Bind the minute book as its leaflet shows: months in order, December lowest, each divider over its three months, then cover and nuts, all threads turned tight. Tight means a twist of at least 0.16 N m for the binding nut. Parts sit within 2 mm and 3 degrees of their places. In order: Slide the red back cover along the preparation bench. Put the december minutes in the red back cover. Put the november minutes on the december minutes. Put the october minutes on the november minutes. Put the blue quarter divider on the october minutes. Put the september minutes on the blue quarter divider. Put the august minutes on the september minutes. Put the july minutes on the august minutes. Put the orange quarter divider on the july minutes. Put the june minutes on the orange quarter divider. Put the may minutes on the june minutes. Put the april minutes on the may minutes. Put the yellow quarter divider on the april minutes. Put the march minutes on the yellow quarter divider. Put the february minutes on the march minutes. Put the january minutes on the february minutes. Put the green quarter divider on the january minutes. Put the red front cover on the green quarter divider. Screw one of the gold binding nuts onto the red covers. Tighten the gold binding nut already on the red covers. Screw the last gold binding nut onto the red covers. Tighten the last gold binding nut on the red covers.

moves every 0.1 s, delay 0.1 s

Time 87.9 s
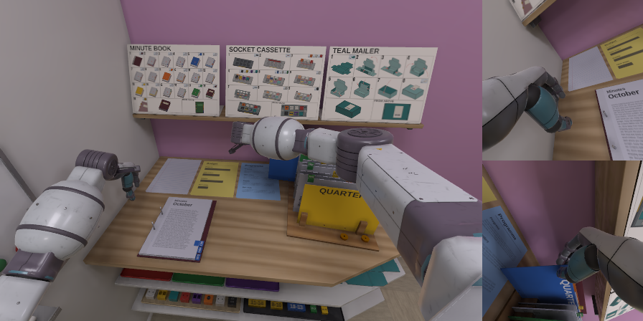C533 R534627474572568511502482598010t521543654i534573655m510573655e569565358 L387640410499600506526506403052t521478653i530406654m506405654e389612271 E474534

R517501497503500513500t500497500i500502500
R526503495504500519500
R531503494505500523500e556497483
R534503493505500525500e559496479
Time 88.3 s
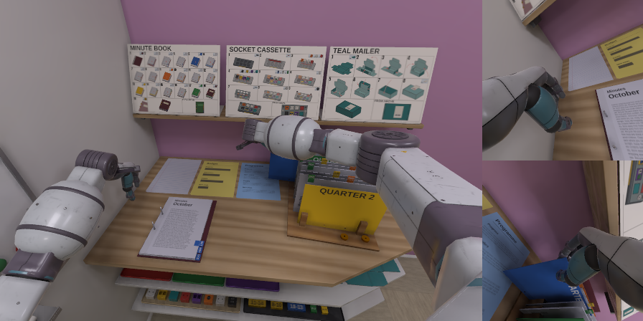C533 R542629472554583515507477597015t521540654i534576655m509576655e587564354 L387640410499600506526506403052t521478653i530406654m506405654e389612270 E474534

R533504493505500526500m500499500
R533505493505500526500
R532505493505500525500
R528504494504500522500
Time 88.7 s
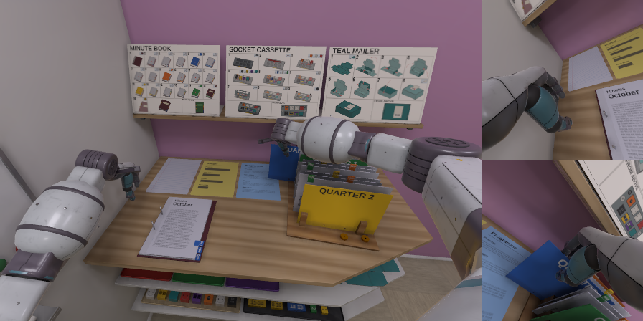C533 R554631470521595522516474595015t521540654i534575655m509575655e609564343 L387640410499600506526506403052t521478653i530406654m506405654e389612270 E474534

R523503496503500518500
R513502498502500511500
hold
hold
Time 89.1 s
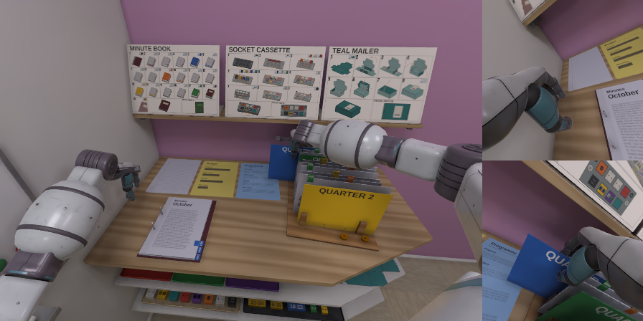C533 R559632469505597525520474594015t521540654i534575655m509575654e617564337 L387640411499600506526506403052t521478653i530406654m506405654e389612271 E474534

hold
Rt500503500i500498500m500498500
Rt500507500i500495500m500495500
Ri500495500
